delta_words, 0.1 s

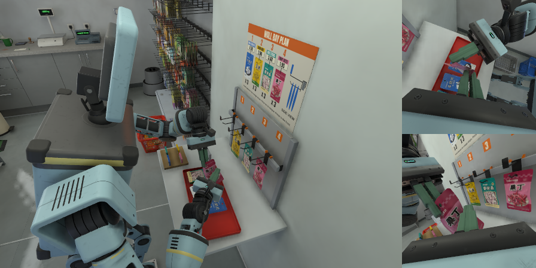R 66 661 628, 42 -3 91, 91 10 -41, 0. L 14 636 649, 16 85 -50, -92 -5 -38, 5. Base. Camera 1674, 0 59 80, 100 0 0

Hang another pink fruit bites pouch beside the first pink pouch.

R right 0 open 15 L right 0 tipaway 0 close 5 B500500500
